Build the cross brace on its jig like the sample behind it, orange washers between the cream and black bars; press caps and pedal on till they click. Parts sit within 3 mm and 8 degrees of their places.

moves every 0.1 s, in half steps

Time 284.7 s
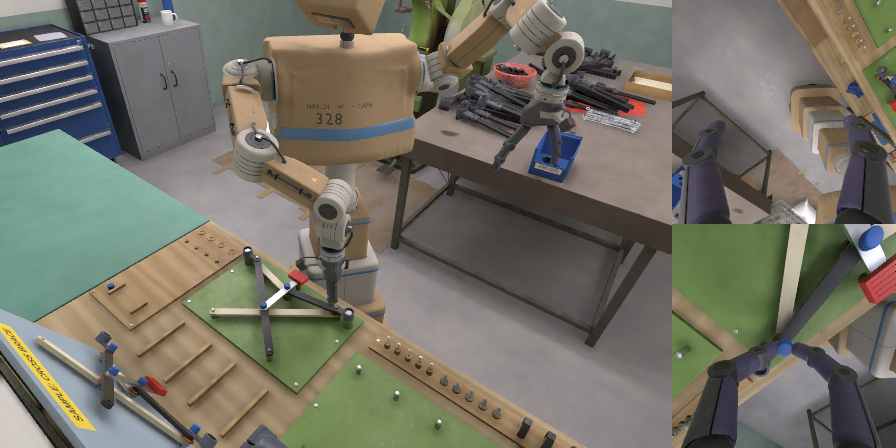C537 R502702434500600501488499599013t500485646i500515646e458610454 L607611454500600500403500476126t500575646i500426647e600542511

R521510499
R504506500
hold
hold
hold
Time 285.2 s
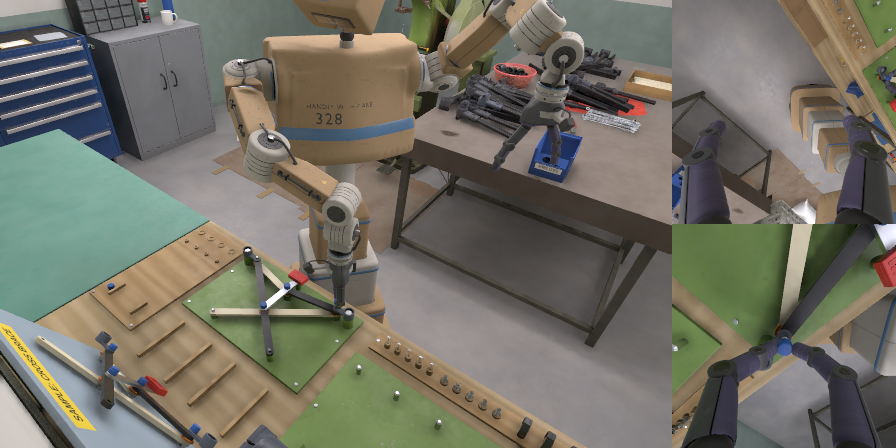C537 R505704433500600500487500599013t500485646i500515646e462611455 L607611454500600500403500476126t500575646i500426647e600542511

hold
hold
R495498503
R493498504
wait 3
R497498502
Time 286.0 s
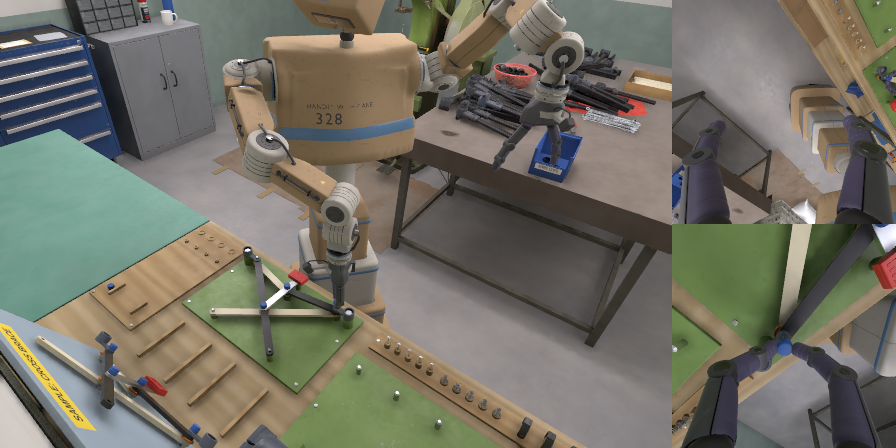C537 R504704433500600500487500599013t500485646i500515646e461611455 L607611454500600500403500476126t500575646i500426647e600542511

R496504500
R496508500
R497506502
R498504504
R498504504
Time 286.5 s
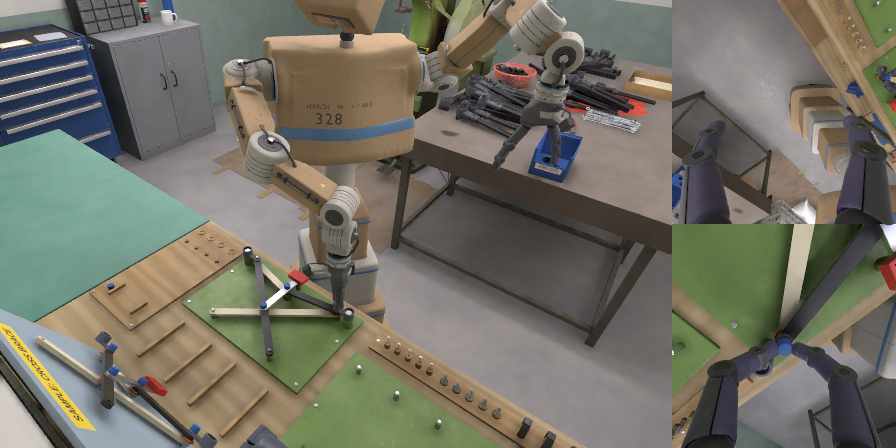C537 R504706433500600500487500599013t500485646i500515646e461612456 L607611454500600500403500476126t500575646i500426647e600542511

hold
R498500504499500498500
R498500504
R497502502
R497502502
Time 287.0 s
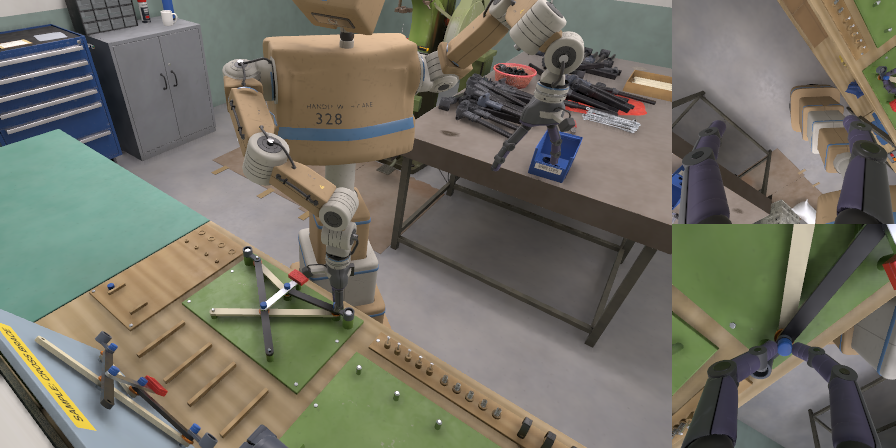C537 R504707433501600500487500599013t500485646i500515646e461613456 L607611454500600500403500476126t500575646i500426647e600542511

hold
R497500502
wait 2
Ri500493498
Rt500502499i500497499
Rt500499500i500501500
Rt500497500i500502500
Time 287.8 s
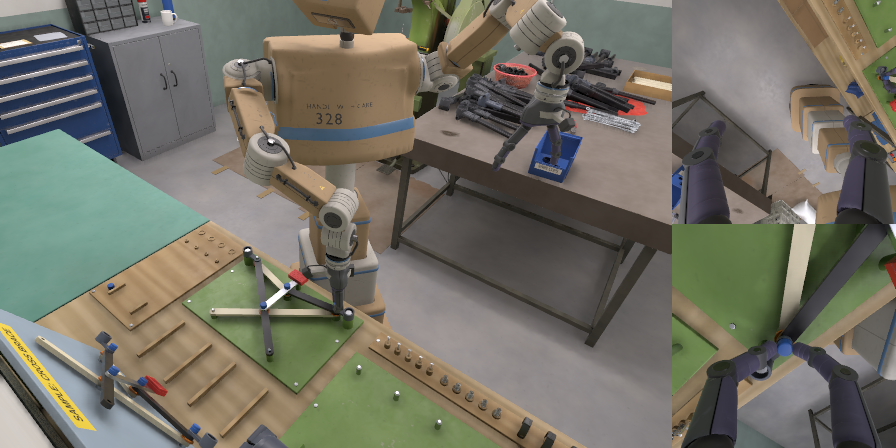C537 R504708433501600500487500599016t500484646i500517646e461613456 L607611454500600500403500476126t500575646i500426647e600542511

Rt500496500i500504500
Rt500496500i500504500
Rt500496500i500502500
Ri500501500
hold
R498490504i500501500
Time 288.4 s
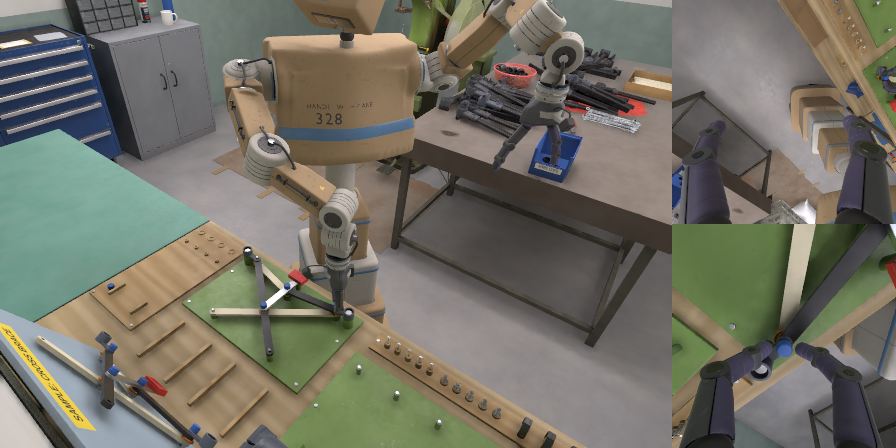C537 R504708433501600500487500599025t500479646i500520646e461613456 L607611454500600500403500476126t500575646i500426647e600542511

R498482504
R498480504
R498484504503500501500
R498490504
R498494504500500500500
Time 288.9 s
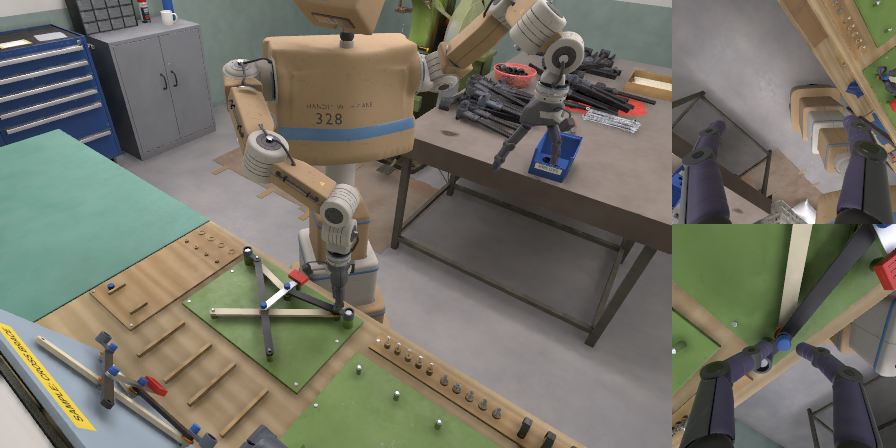C537 R504704433500600501487499599026t500479646i500521646e461611455 L607611454500600500403500476126t500575646i500426647e600542511

hold
hold
Rt500503500i500498500
Rt500505500i500496500
Rt500505500i500496500
Rt500505500i500496500
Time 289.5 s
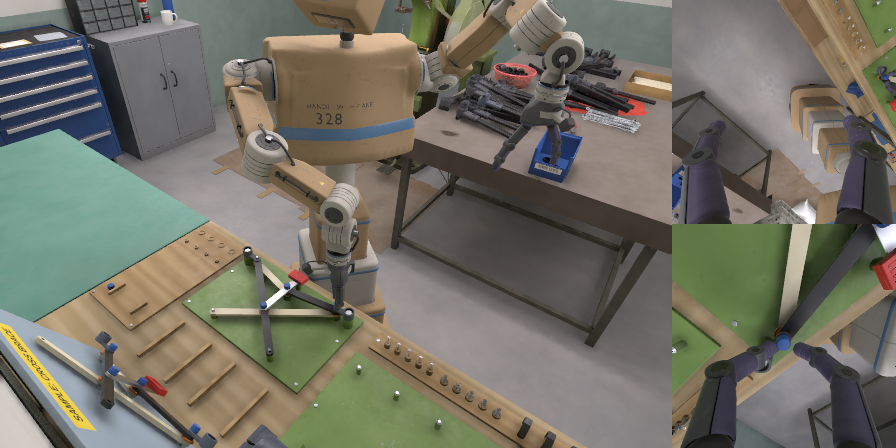C537 R504704433500600500487500599017t500484646i500517646e461611455 L607611454500600500403500476126t500575646i500426647e600542511

Rt500505500i500495500
Rt500505500
Rt500505500i500495500
Rt500505500i500495500
Rt500505500i500495500
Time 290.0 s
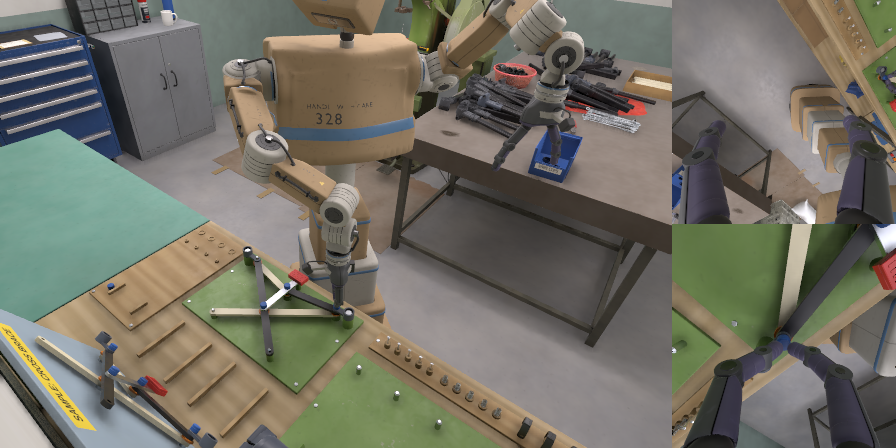C537 R504704433500600500487500599003t500492646i500511647e461611455 L607611454500600500403500476126t500575646i500426647e600542511

R497498502t500505500i500495500
R497502502t500503500i500495500
R498508504t500501500i500497500
R496514505t500505498i500494497
R496518505t500507497i500491496
